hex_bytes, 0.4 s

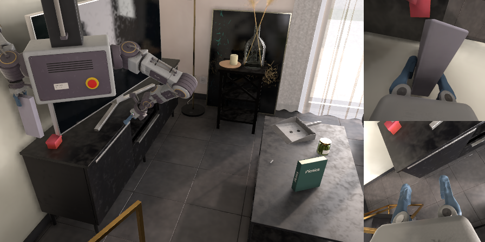R -267 814 1355, -59 76 28, 50 7 86, 58. L -836 748 1424, -1 100 0, -36 0 -93, 29. Base. Camera 1648, 0 52 85, 100 1 0

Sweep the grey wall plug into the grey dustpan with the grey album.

7C56DF95A8248DB74031C98FAAD7896BD78FAE4FFF800800800
